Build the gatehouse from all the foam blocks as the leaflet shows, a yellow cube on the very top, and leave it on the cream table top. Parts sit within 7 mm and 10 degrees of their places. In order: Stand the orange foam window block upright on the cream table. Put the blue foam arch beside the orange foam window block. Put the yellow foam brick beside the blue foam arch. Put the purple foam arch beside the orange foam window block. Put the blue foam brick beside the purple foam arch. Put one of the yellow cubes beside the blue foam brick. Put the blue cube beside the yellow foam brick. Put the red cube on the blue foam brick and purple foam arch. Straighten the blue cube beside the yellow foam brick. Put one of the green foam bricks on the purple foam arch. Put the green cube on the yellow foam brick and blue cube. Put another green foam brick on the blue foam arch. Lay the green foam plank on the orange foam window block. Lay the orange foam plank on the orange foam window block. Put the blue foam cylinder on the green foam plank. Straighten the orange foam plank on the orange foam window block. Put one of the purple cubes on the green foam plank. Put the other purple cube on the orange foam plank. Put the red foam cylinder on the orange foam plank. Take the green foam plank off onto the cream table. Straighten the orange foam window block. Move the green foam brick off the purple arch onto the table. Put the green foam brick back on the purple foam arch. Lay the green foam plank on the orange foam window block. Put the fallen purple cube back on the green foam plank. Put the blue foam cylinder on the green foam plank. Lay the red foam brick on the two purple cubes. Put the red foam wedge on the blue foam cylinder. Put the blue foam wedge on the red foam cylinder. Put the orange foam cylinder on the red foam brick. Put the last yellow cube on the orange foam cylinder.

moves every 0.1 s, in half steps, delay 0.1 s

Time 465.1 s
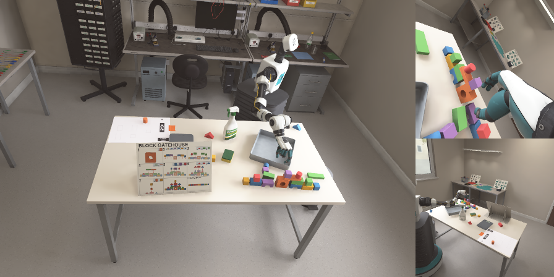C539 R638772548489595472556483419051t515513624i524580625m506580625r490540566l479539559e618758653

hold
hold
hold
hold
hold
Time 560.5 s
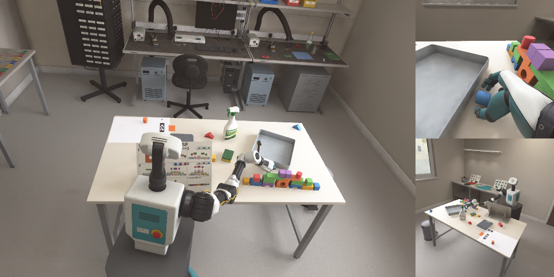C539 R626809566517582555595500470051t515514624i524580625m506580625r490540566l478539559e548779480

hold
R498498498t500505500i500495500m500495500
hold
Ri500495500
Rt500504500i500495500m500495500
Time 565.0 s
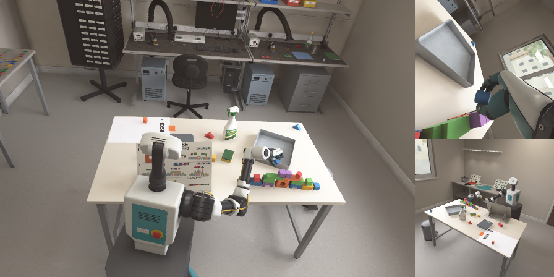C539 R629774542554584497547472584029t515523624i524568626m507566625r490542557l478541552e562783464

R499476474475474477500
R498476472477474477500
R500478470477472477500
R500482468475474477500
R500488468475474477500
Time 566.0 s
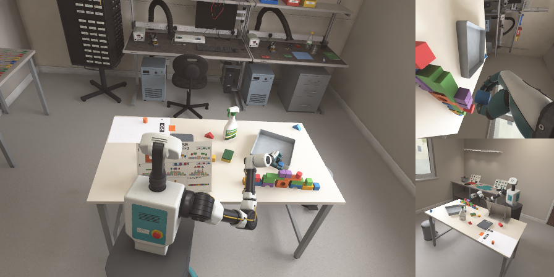C539 R631772531581558498503499600029t515523624i524568626m507566625r490542557l478541552e571785446

R498502498498496496500
hold
Ri499497499m500496499
hold
hold
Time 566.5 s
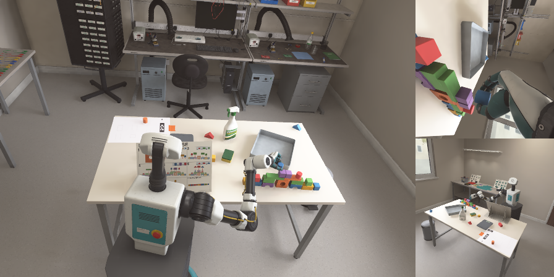C539 R631772531582557499502499600029t515523624i523568625m507566626r490542557l478541552e571785445

hold
hold
R496496500
hold
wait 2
R480512499500500502500
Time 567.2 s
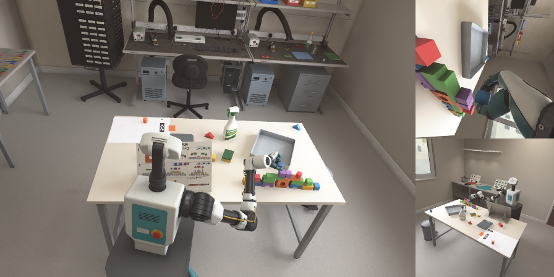C539 R630772531582558499502499600029t515523624i523568625m507566626r490542557l478541552e571785445

R461532497500500504500
R447548497503500506500
R449548498503500506500
R466542498
R482536498
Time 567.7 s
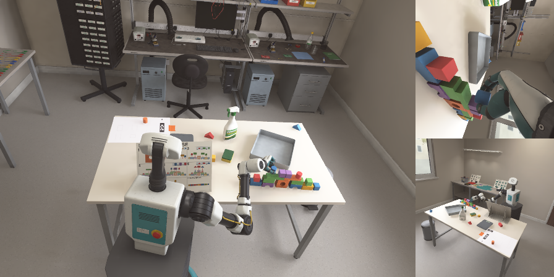C539 R621783531580561500502498600029t515523624i523568625m507566626r490542557l478541552e565792442

R494528499
R498520498
R498508498
hold
hold
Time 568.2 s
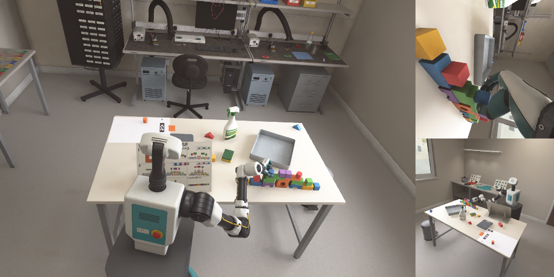C539 R621787531580561500502498600029t515523624i523568625m507566626r490542557l478541552e563794441

R498500498
R498502498
R498504498
R498506498
Rt501509499i500496499m500495499
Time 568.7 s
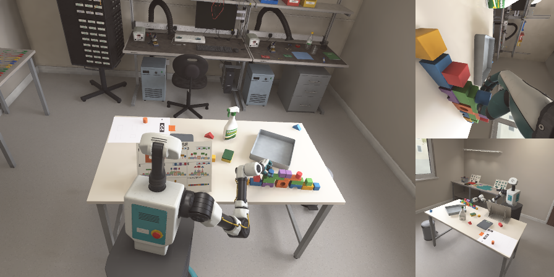C539 R620788531580560500502498600028t513524624i523568625m507566626r490542557l478541552e563794441

Rt502510498i500495498r500501499l500500499
Rt502511498m499494498
Rt503511498
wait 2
Rt502505499i500498499m500497499
Rt499500500i500500501m501500500
Rt500498500i500502500m500502500
Rt500496500i500504500m500504500
Rt501490500i500511500m500514500r500499502l500499501
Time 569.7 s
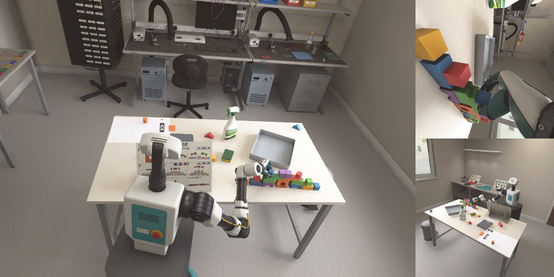C539 R621789531579561499502498600032t512521624i523570625m506568626r490543556l478541551e563794440

R498496498t502492500r500500504l501498505
Rt502495500m500508499r500499505l501499504
Rr500497505l501498504
Rr500497504l500499504
Rr500498503
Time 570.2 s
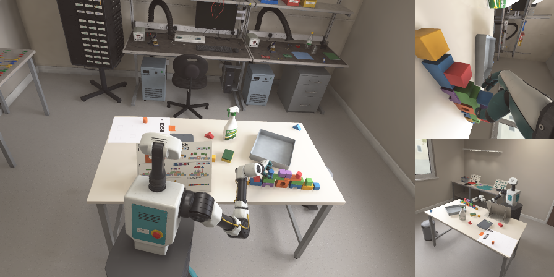C539 R621789531579561500502498600051t515514624i523579625m506579625r490540563l478539556e563794440

R498488498r500500502l500501503
R498472498r500500502l501500502
R500458500502502502500l501500501
R502450502503506506500r500500501
R506450503505514511500
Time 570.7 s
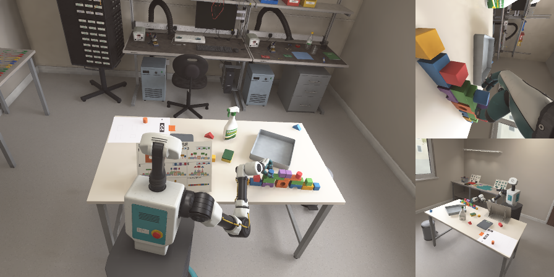C539 R621783531579562499504497600051t515514624i523579625m506579625r490540565l479539559e564792443

R511456505510520519500
R515464504513526523500
R521470503515528524500
R523474505513530525500
R527476507513530525500
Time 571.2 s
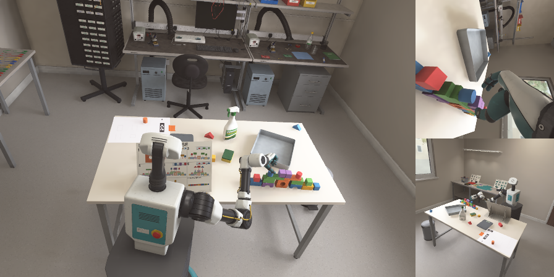C539 R625776532565575491525490596051t515514624i523579625m506579625r490540565l479539559e566786453

R527478507513528525500
R527480507515528524500
R525482505513526523500
R523484503510522519500
R514486502508516513500
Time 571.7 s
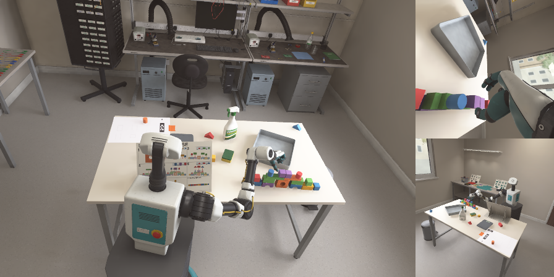C539 R631773534547588487547487587051t515514624i523579625m506579625r490540565l479539559e567779462

hold
R500494500
hold
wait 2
B499502498
B496506495
